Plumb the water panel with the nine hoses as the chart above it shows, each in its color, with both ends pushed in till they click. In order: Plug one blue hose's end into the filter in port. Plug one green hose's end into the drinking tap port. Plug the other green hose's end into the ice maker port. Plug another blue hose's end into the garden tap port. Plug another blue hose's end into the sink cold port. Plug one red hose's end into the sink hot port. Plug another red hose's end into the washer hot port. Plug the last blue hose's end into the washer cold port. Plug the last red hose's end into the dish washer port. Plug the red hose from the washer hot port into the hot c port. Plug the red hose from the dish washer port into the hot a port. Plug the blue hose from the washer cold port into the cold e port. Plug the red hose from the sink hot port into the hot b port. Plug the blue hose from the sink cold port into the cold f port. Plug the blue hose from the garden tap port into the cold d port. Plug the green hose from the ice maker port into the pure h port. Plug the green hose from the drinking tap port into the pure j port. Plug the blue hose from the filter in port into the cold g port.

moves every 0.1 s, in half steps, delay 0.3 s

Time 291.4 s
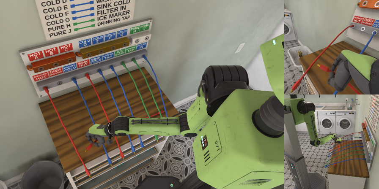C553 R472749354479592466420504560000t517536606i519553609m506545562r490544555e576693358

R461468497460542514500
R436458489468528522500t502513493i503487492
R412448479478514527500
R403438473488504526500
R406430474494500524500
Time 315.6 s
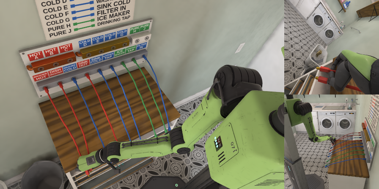C553 R465762331476595521409485460000t518537606i519553608m506544567r490540559e566692339

Rm500501498r500501499
Rr500501499
Rr500501499
hold
hold
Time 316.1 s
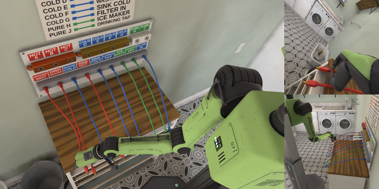C553 R466756331483597517407490465000t518537606i519553608m506545563r490542557e566692339

R499500498
hold
hold
hold
R487470500485516495500
R473438501473532491500
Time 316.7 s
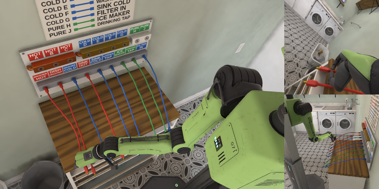C553 R466756331483597517407490465000t518537606i519553608m506545563r490543556e566692339

R463416505466540489500
R467412508463544486500
R470408511464548488500
R476410515466548489500
R480412520466550489500
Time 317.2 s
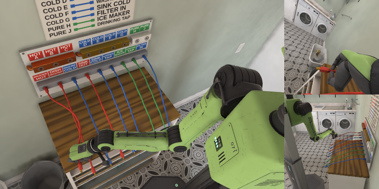C553 R460740331493600497400493494000t518537606i519553608m506545563r490543556e560691341

R481414524467550491500
R483418530468552494500
R487422534471552496500
R491426539471552496500
R490430544473554497500
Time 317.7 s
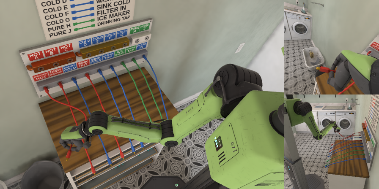C553 R454717336493595469409506540000t518537606i519553608m506545563r490543556e552689346

R492432550474554499500
R494436553475556501500
R497440556475556502500
R498446560478556504500
R498452565480556503500
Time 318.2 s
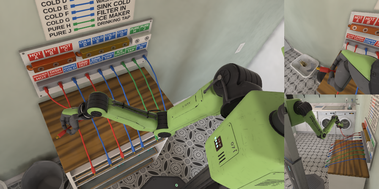C553 R451698347474585454439522576000t518537606i519553608m506545563r490543556e546685354

R499460568480558503500
R499468575482558502500
R501476580484558502500
R503482584485558501500
R501486587485560501500
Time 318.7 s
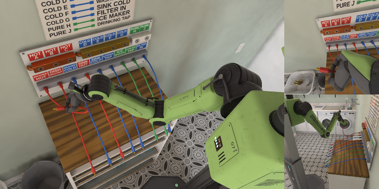C553 R450685365447575459483538591000t517537606i519553608m506545563r490543556e542681365

R501494585485560499500
R499498581487560498500
R500506577485558495500
R500510572486558490500
R500516564485558488500
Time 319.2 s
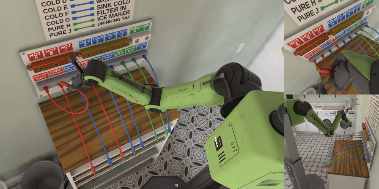C553 R449682388431570483532550581000t517537606i519553608m506545563r490543556e537675376

R498520560484556485500
R495520557484548480500
R492516556486540479500
R494512549489528481500
R496508537489516483500
